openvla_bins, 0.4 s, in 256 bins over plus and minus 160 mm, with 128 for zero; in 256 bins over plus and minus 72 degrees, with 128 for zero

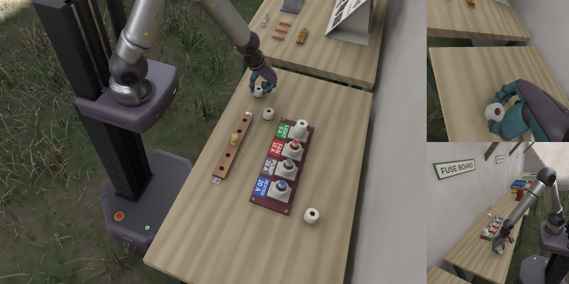R 170 -197 1179, -20 64 75, 95 -7 31, 30, tips 15 25 124, 24 69 125, 6 70 125, -10 40 64, -22 39 58. Base. Camera 848, 0 -61 -79

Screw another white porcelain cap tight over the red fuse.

133 120 92 128 115 112 38 128 129 127 128 127 128 128 127 128 128 128 124 129 129 125 128 128 128
